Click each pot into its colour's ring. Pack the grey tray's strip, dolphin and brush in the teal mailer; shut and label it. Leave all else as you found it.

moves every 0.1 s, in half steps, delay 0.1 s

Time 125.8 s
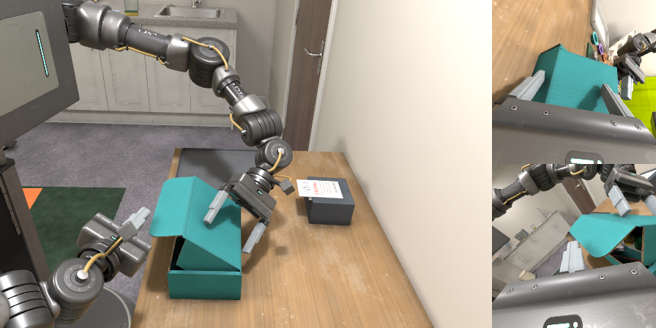C532 R457621393527511596588537471000e397575291 L497636394454546424429429499107e477572488

R519538501
R522540501
R526536501
R532532500
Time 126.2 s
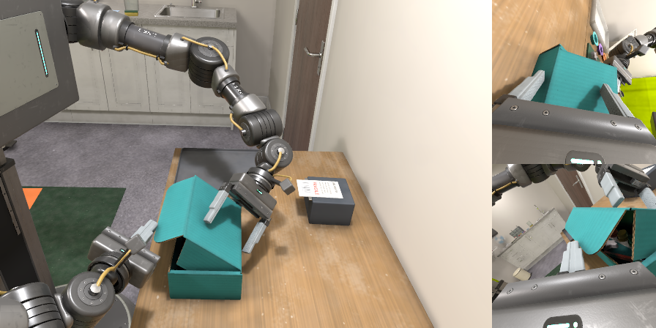C532 R460630393526512596589536471000e401580294 L497636394454546424429429499107e477572488

R536528501
R540522502501502498500
R540512502
R539502500
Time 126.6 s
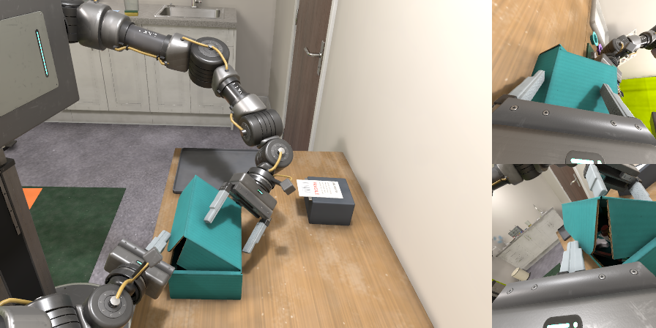C532 R467635393526511596589536471000e405584298 L497636394454546424429429499107e477572488

R526498501
hold
R503496500
hold
